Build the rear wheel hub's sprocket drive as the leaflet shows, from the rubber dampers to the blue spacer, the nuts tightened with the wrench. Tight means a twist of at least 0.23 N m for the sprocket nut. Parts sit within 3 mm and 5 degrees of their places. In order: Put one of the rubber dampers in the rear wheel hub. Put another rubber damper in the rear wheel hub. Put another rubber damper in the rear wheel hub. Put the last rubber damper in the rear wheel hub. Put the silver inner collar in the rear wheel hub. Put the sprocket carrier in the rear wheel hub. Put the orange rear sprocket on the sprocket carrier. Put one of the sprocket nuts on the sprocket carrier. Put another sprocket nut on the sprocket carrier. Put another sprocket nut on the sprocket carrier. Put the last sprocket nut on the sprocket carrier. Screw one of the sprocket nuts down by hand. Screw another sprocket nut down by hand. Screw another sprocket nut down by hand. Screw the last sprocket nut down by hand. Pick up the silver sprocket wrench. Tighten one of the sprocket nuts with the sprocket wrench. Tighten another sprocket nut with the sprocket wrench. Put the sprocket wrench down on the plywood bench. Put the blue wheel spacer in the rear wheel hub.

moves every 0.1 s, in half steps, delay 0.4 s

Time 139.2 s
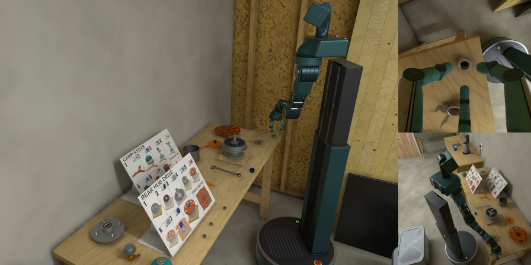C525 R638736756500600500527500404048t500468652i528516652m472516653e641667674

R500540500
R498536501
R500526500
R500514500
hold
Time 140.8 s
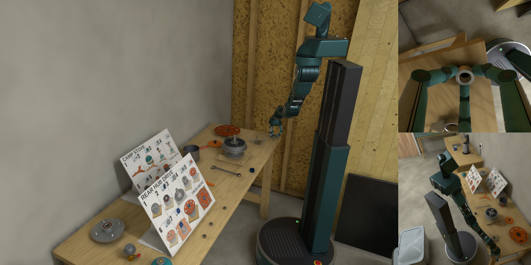C525 R638747756500600500527500404026t500479651i519511651m481511651e641665678

Ri465480474m536479473
R500496500t500528483i464479472m537479471
R500484500i463479471
R497470499t500529482i463479470m538478469
R488456496504496500500
R474446494511492500500
R453448485520488500500
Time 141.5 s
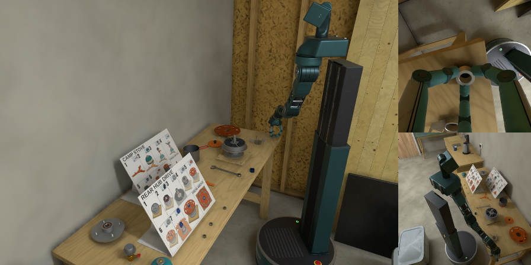C525 R639746756500600500527500404025t500481651i519511651m482510651e641665677

R435456479524482501500
R426466474527478502500
R426474473529478503500
R429480469528478506500
R431482464528478506500
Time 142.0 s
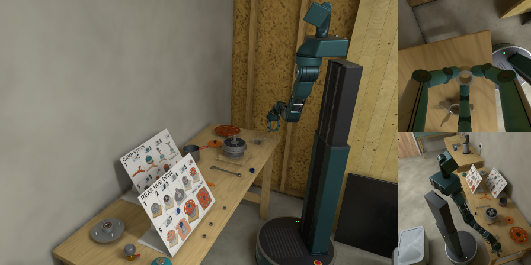C525 R629733754499599514536513408024t500481651i519511651m482510651e638673664

R430482458528476504500
R430480451526474504500
R430476442524474505500
R434474435521472504500
R434470430517470504500
